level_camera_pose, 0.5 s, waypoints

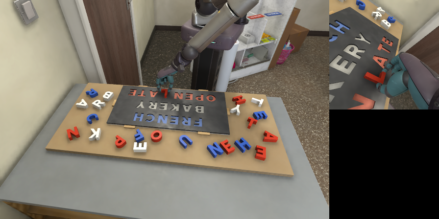R -13 639 774, -2 99 -12, -99 0 17, 17, tips 15 24 124, 15 67 125, 6 45 63, -10 43 56, -22 41 51. Base. Camera 682, -1 71 70, 100 2 0
R497660443498599488401500517017t500500500i500500500m500500500r500500500l500500500 B500500500

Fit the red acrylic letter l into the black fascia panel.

R497659443497599488401500517031t500488500i500512500m500499503r500499502l500499502
